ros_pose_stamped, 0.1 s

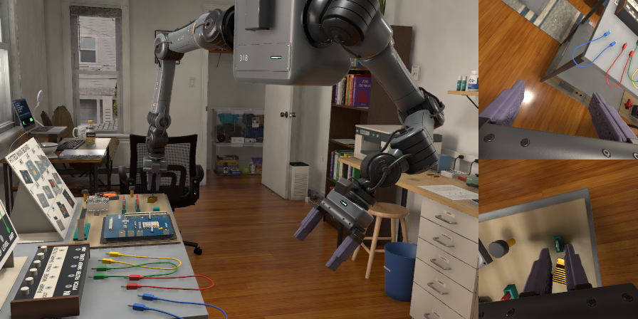R 49 -709 58, 1 -17 -99, -91 41 -8, 22. L 192 331 171, 53 -28 -80, -8 -96 28, 94. Camera 858 932 517, -60 -78 -18, -80 60 3
right_pose: {position: {x: 0.0491, y: -0.7090, z: 0.0579}, orientation: {x: 0.538, y: -0.839, z: 0.073, w: 0.042}}
right_gripper: {position: 0.0217}
left_pose: {position: {x: 0.1917, y: 0.3307, z: 0.1713}, orientation: {x: 0.949, y: 0.002, z: 0.281, w: 0.146}}
left_gripper: {position: 0.0940}

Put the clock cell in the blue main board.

right_pose: {position: {x: 0.0478, y: -0.7162, z: 0.0481}, orientation: {x: 0.551, y: -0.834, z: 0.017, w: 0.009}}
left_pose: {position: {x: 0.1918, y: 0.3305, z: 0.1713}, orientation: {x: 0.949, y: 0.003, z: 0.281, w: 0.146}}
